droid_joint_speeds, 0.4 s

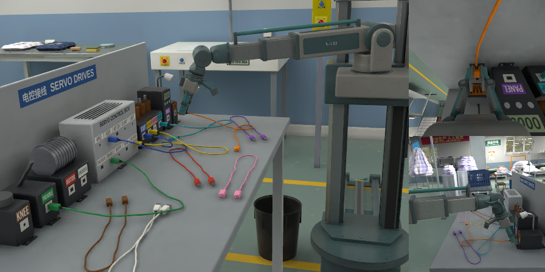R joints 68 87 102 103 -9 -67 25, 302 -698 53, -1 -37 -93, 100 0 -1, 14. Torso joints 634. Base. Camera 2114 -59 537, -91 -28 -30, -28 96 -4

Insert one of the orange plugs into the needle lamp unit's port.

[0.02, 0.00, 0.010, 0.011, 0.01, 0.00, -0.02, 1.00, 0.000, 0.000, 0.000, 0.000]
